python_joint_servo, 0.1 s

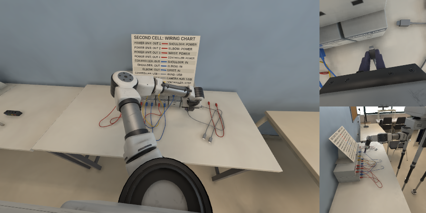R joints -34 101 108 111 -72 -65 -84, 757 -149 51, 36 0 -93, 1 -100 0, 16. Torso joints 645. Base. Head 5 49. Camera 248 7 634, 66 6 -75, 9 -100 0
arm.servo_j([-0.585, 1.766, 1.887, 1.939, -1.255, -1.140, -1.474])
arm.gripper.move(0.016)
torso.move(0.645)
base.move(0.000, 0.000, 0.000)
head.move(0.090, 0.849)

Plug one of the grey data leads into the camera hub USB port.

arm.servo_j([-0.578, 1.757, 1.891, 1.911, -1.254, -1.136, -1.455])
arm.gripper.move(0.000)
head.move(0.088, 0.849)
